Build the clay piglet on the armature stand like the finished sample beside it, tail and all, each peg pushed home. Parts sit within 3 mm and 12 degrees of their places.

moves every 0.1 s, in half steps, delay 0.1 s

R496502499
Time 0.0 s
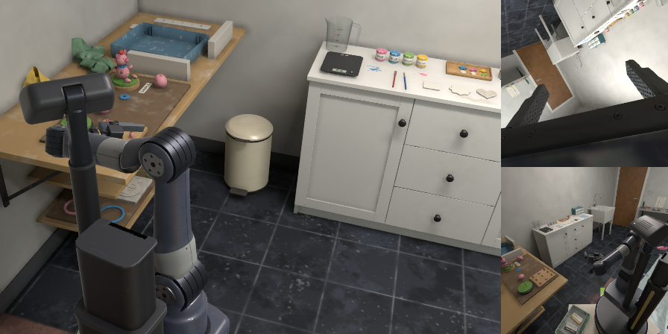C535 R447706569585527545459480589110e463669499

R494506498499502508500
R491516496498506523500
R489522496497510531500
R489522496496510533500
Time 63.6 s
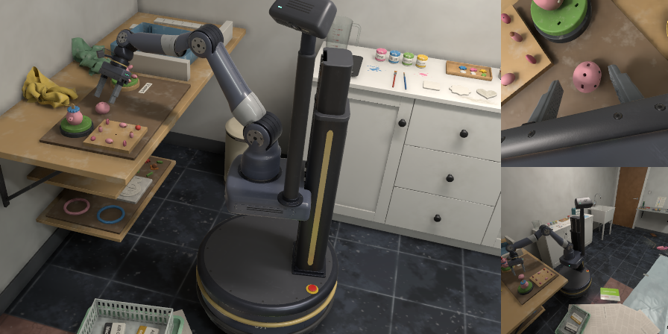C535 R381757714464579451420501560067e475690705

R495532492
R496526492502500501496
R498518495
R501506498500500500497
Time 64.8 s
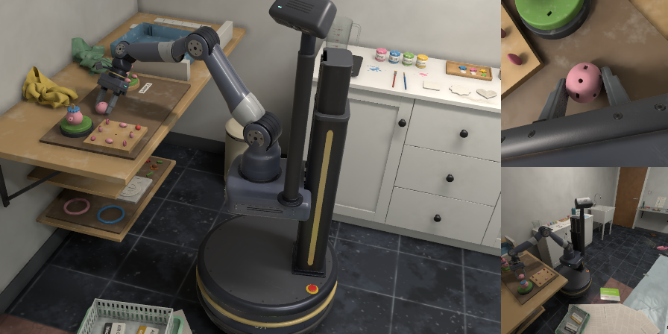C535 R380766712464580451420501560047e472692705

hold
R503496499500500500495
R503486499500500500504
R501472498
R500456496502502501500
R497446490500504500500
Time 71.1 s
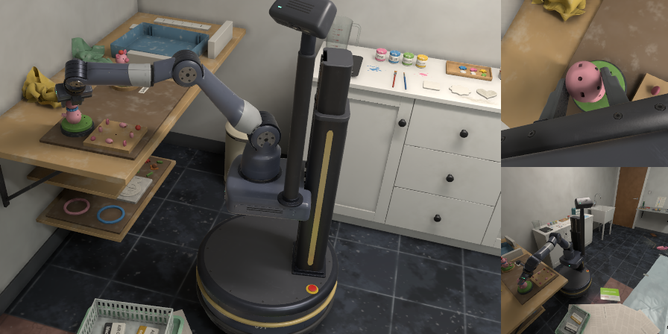C535 R361743685471577557590502543045e462697666

R503500503499532502500
R503500503499532502500
R503500503499528502500
R501500503499510502500
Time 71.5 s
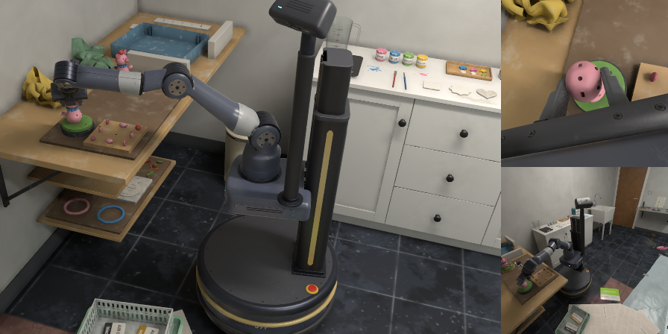C535 R362743685486577562598502519045e452710664

R500500500497494501512
R500500500497492501500
hold
hold
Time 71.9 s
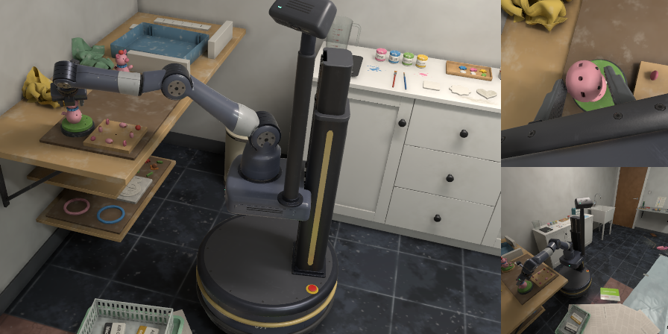C535 R361744685484578561597503522057e453708664

hold
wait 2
R503498503
hold
R503498503
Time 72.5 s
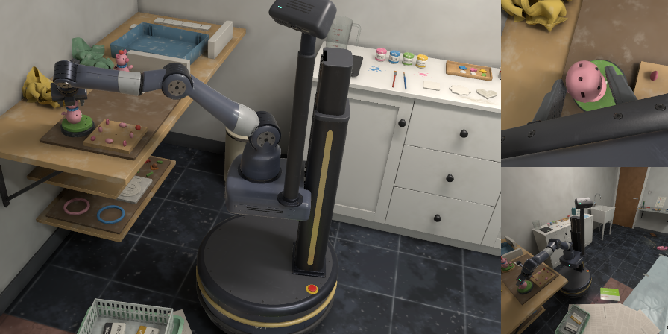C535 R362743685484578561597503522057e454708664

hold
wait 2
R505486493
R506474483500500500492
R511464472
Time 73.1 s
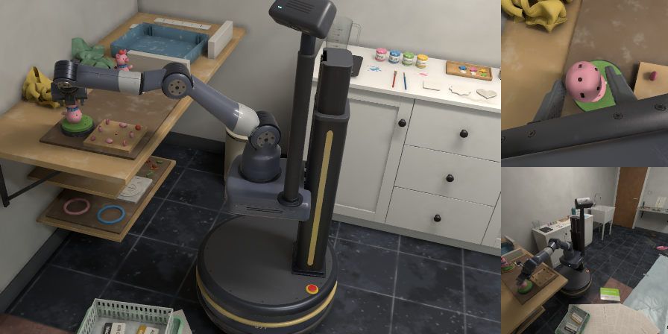C535 R362742684483578561597503522057e454708664

R513458464500498500492
R526460460499488497492
R537468458497476497492
R546478462497468497492
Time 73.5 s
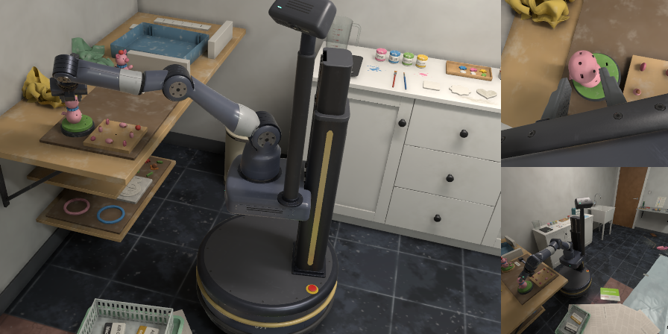C535 R366734676481578559596502529038e460701661

R548494469498464495494
R548504473496462494500
R549508478495464496500
R548510480495464496500
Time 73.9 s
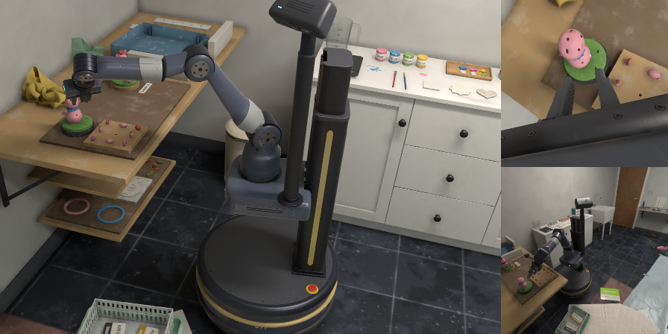C535 R376733669468580551584500554032e477685663

R546512479496464494500
R546514479496464494500
R546518481496464494500
R545520483497464497500
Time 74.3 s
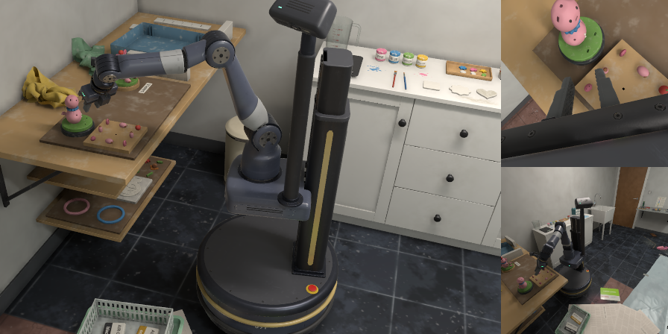C535 R386737664459583538566499575032e491677667

R542522484497464497500
R542524484496462494500
R540530485496464494500
R535540487495466496500
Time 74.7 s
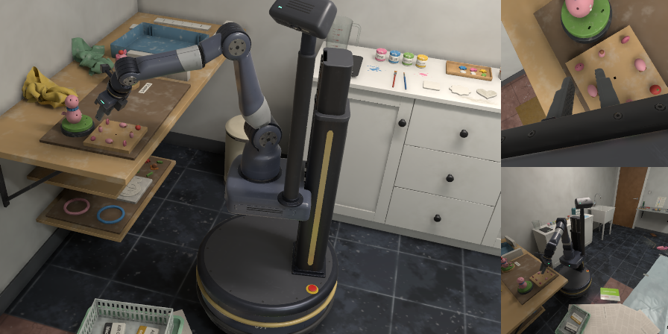C535 R395742660453585524543499590032e502673671

R526550488497468497500
R512552496499480497500
R500546500
R497526503
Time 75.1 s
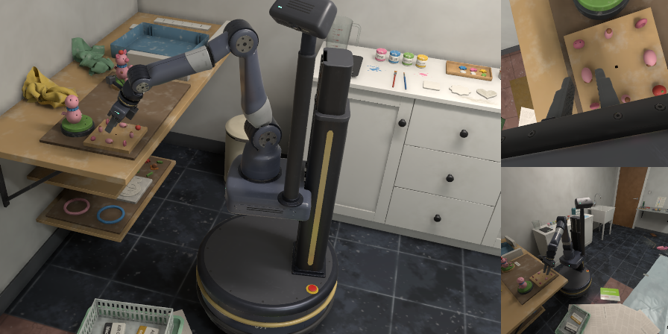C535 R399752658451586513525499597032e504672672

R499506502
hold
hold
R496512500498500499500
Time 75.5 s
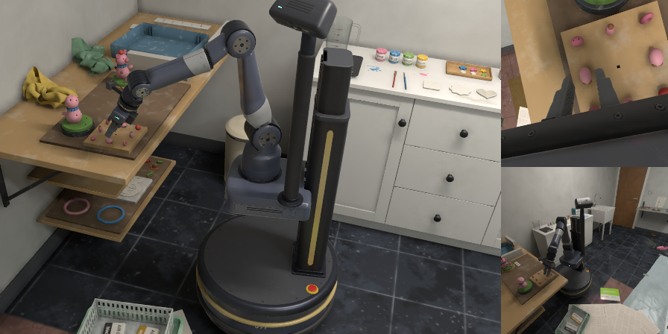C535 R399755658451586513525499597032e502673671

R491526501498500499493
R490532503
R492528504
R495520502
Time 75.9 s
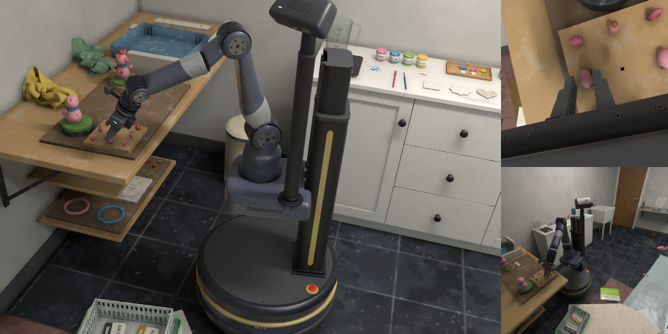C535 R397761658452587513525500597025e498674670

R497514501
R499508502
hold
hold
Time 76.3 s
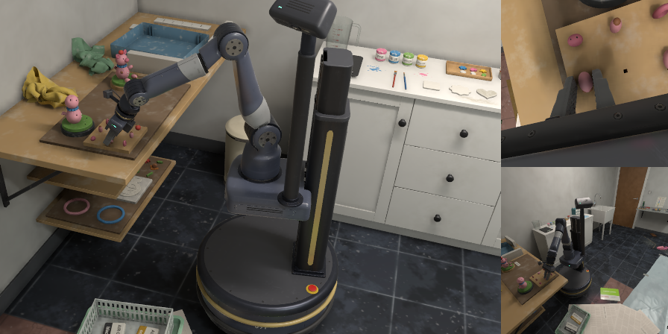C535 R396763658452587513525500597025e497674670

R502498501
R502498501500500500496
hold
R502498501500500500496
hold
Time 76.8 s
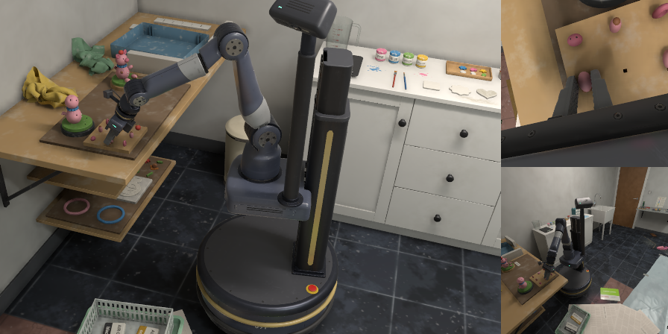C535 R396763658452587513525500597018e497674670

R500500500500500500496
hold
R501496503
R501486503
R499472502
R498460506500498500500
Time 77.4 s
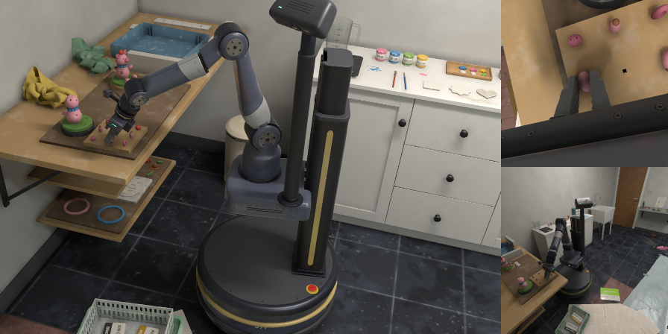C535 R396761658452587513525500597018e498674670

R495450513501494498500
R484450530501488496500
R473456550500480496500
R461470564500472496500
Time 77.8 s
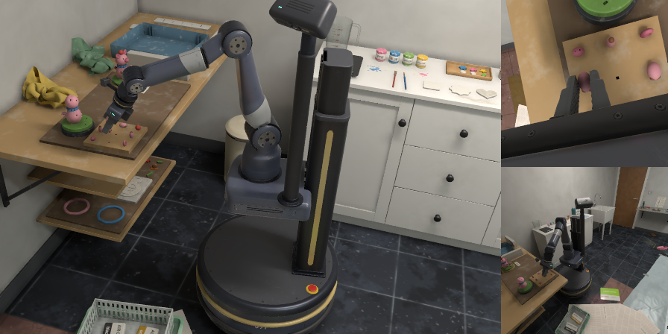C535 R394753661453587511521499598018e499673672

R454482570500468500500
R448498566499466504500
R442510557500468506500
R442522536502480505500
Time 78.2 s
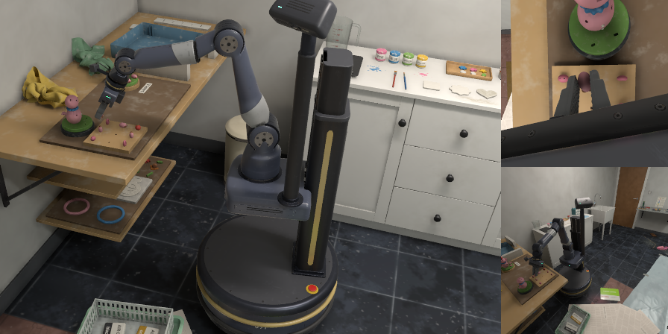C535 R383749677452588497494500600018e490676679

R449526515500490504500
R463524503
R477518500
R488510498
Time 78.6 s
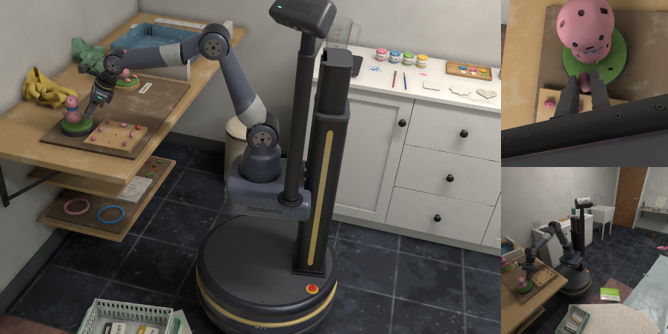C535 R373754680450587494487500599018e483680680

hold
hold
hold
R504500500502496501500
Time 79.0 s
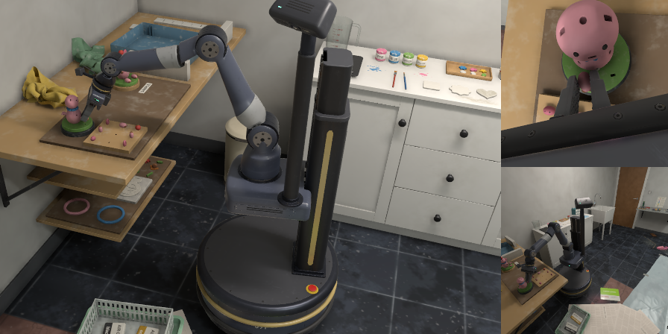C535 R371755680450587494487499599018e481681680

R504504500504494501500
R503510499
R503514499
hold
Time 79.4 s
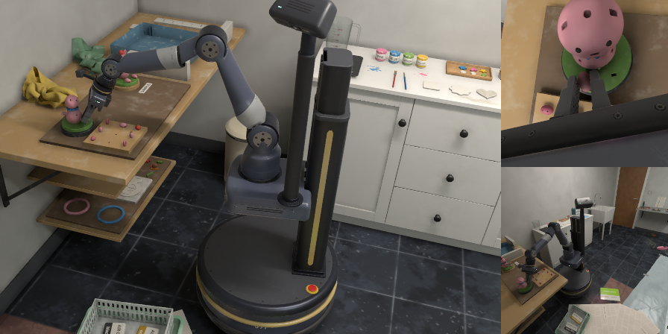C535 R372757680450586494485498599018e481681680

hold
hold
R501504503
R501508503502500501500
R501508503
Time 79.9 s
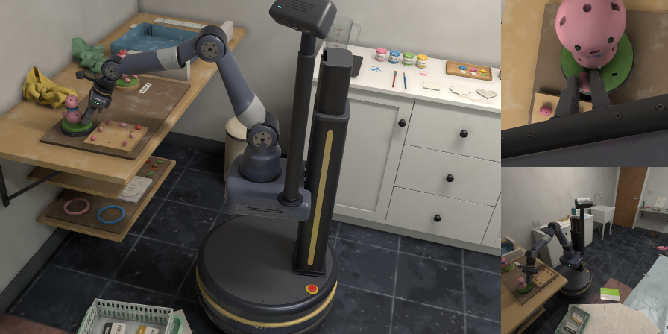C535 R372759680450586494484498599018e481681680

R503506503
hold
R503500503500502500510
R501500503501502498508
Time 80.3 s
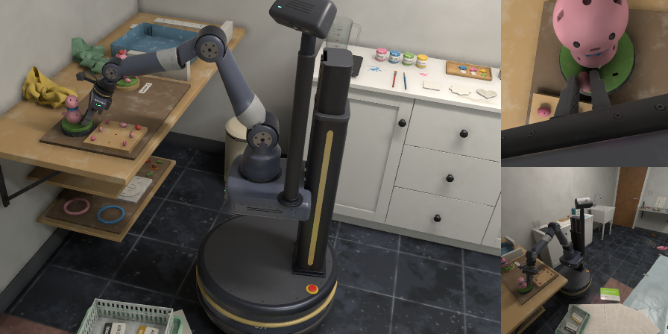C535 R372759680449586495485497599018e481681680

R502498501
hold
hold
hold
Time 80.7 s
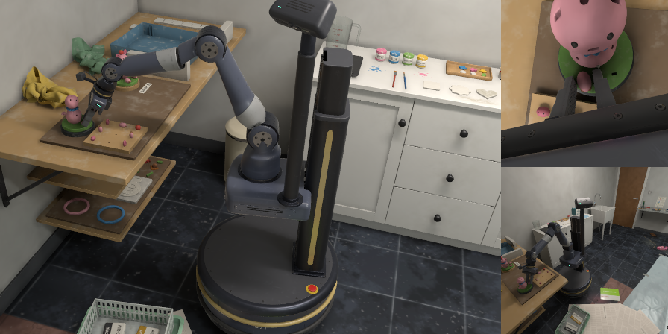C535 R372759680450587495485497599026e481682680

R504486501
R508474501499500502506
R515460501
R523454502500502500500
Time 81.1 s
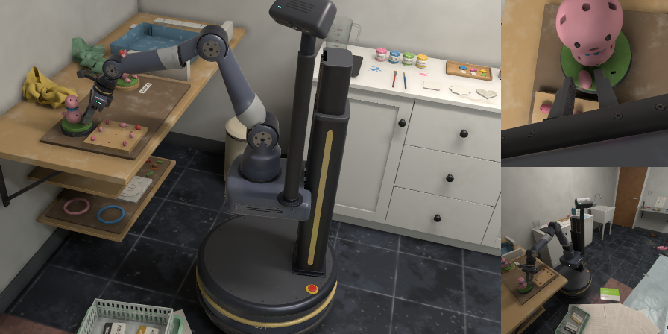C535 R373756680450586495485497599031e482681680

R538452506500510500500
R557454508500516500500
R576462509498522499500
R588474510498528499500
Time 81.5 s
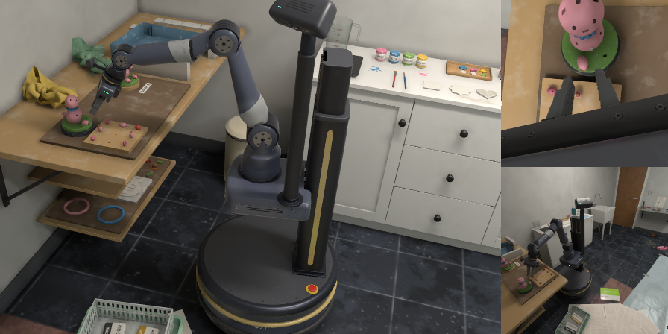C535 R385745681449586500497498600032e496674679

R594490512498532499500
R591504513496534499500
R572524512496528499500
R547542511499522497500
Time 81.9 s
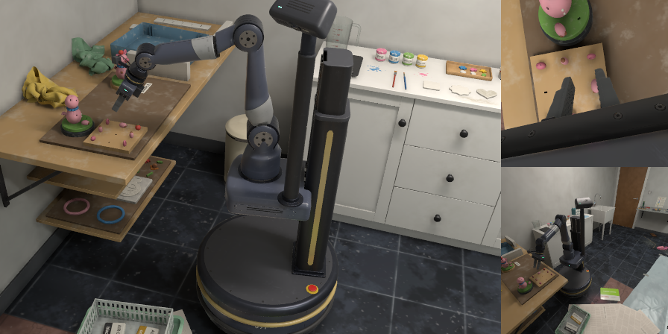C535 R404746684450586510520500598032e512670678

R521550508
R502542505
R497524503
R497506501
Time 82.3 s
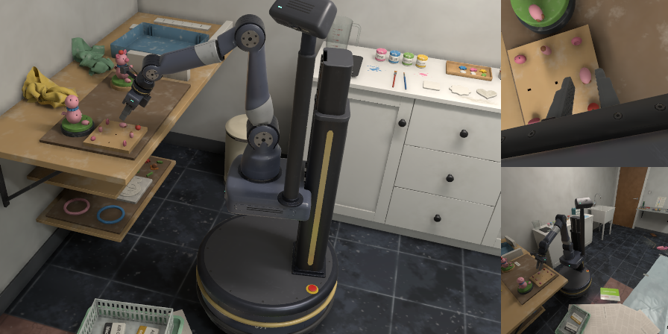C535 R406755685452587513525499597032e511670678

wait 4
R500500500
hold
hold
hold
R497514501499502502500
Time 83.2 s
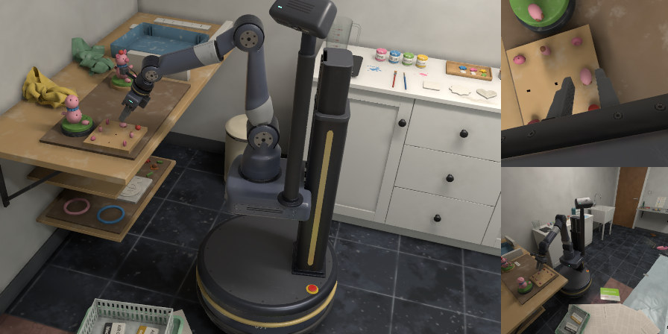C535 R405755685452587513525499597032e510670678

R494528500499502502496
R491530501
R493526502
R497522503500500500497
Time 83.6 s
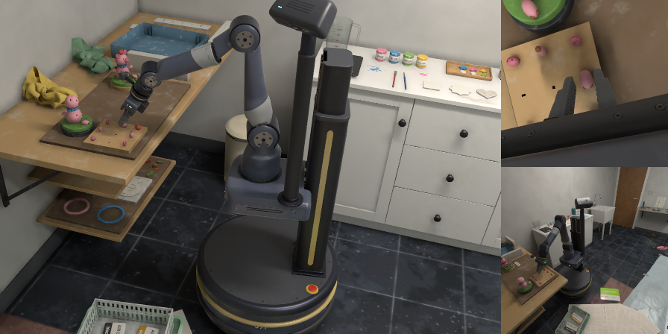C535 R404761685452587513525500597028e506671678

R497516501
R497508501
hold
hold
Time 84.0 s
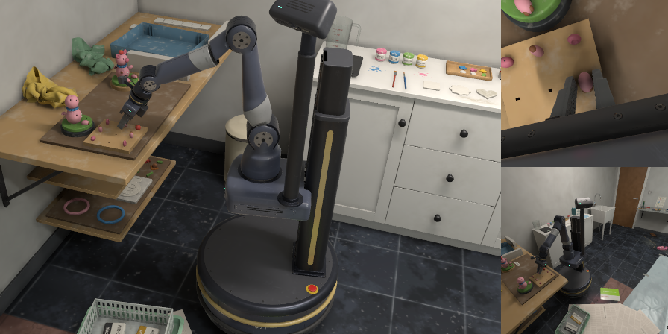C535 R403764685452587513525500597025e505672678

R502498501
R502498501500500500496
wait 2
R502500501500500500496
hold
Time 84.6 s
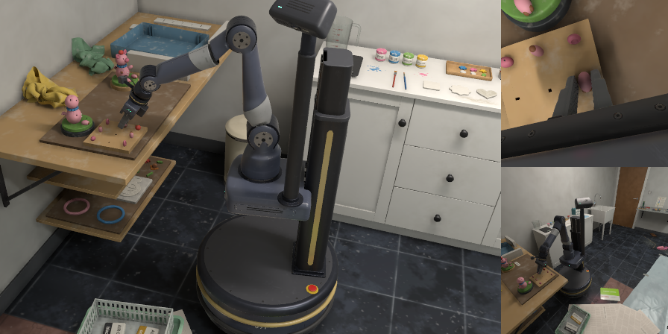C535 R403763685452587513525500597018e505671678

R502500501500500500496
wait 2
R499498502
R500486500
R500472500
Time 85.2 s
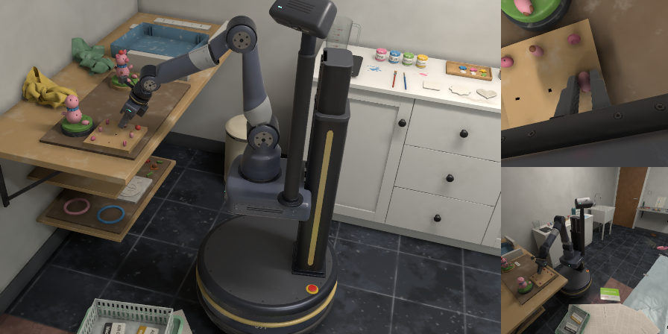C535 R403762685452587513525500597018e505671678

R497458503500496500500
R490450505500492500500
R470450510500484500500
R451458516500474500500
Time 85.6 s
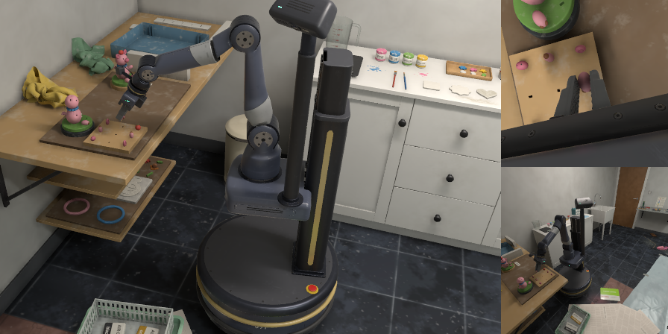C535 R401754685451587511521499598018e508671678

R437472521500468500500
R428486522499466502500
R423500518499468502500
R424512514499472502500
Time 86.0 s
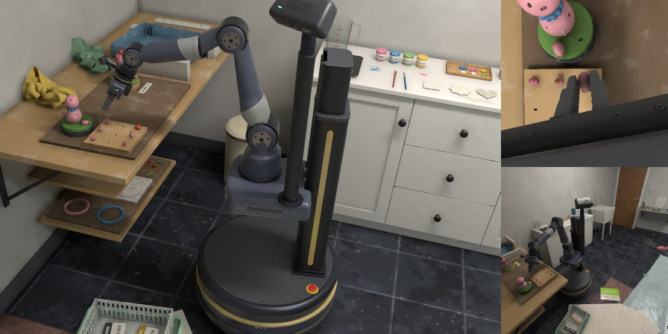C535 R385749690450587497495500600018e494675682

R431522506500480500500
R444526500
R460522498501498503500
R475516497
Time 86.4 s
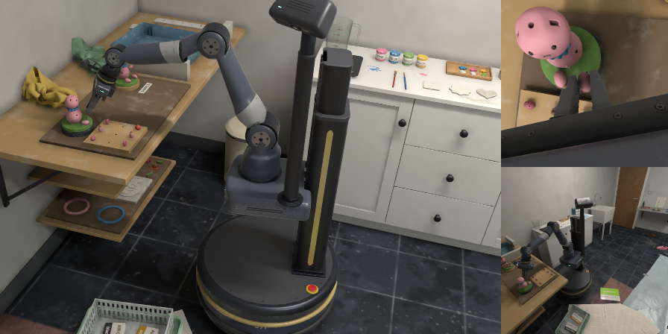C535 R372754690451587493485500599018e481681684

R488508498
R497502501500500500500
R502498501
hold
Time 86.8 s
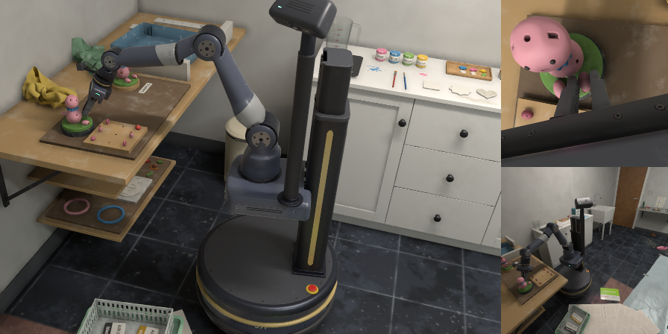C535 R370756690451587493485500599018e479682684

hold
hold
R502502501503502503500
R502504501507502505500
R503508499507500505500
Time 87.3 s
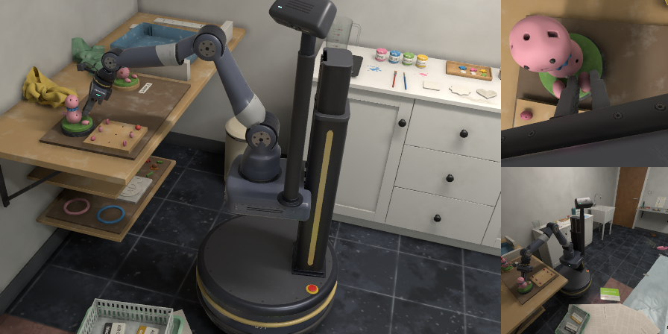C535 R370756690449586495486497599018e480682684

R503510499
R502506501
R502502501
hold
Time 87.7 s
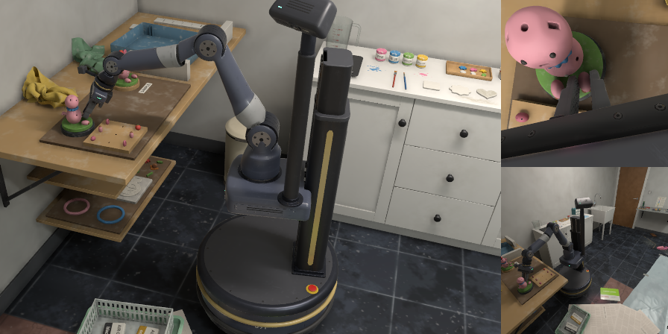C535 R370758690448585497486495599018e480682683

hold
R502504501500502500500
R502508501501502503500
R502508501
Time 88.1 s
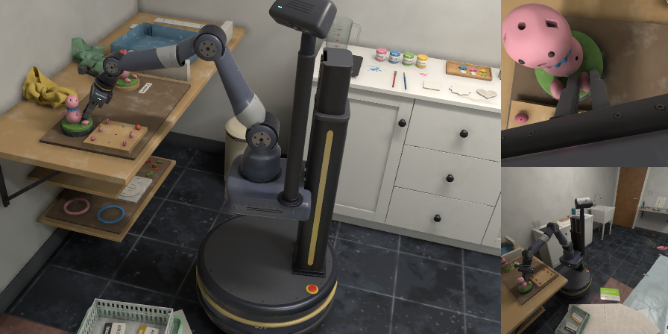C535 R370759690448585497487495599018e480682683

R501504503
hold
R501502503500500500510
R502502501500500500508
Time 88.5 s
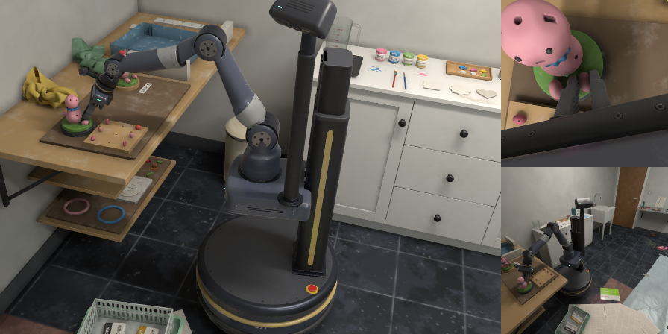C535 R370759690447585497487495599020e480682683

hold
hold
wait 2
R504490500
R509476499501502498506
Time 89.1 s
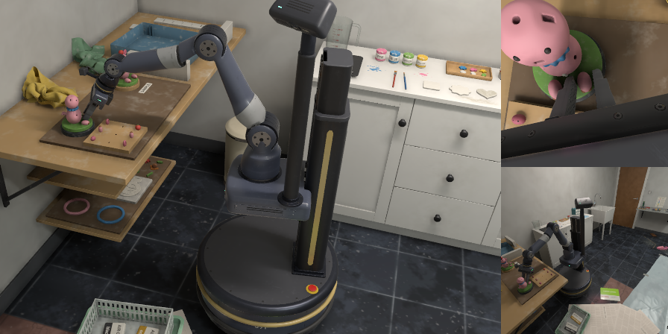C535 R371759690447585497487495599026e481682683

R515462501
R523458500500506500500
R539460498498516499500
R553468494496526499500
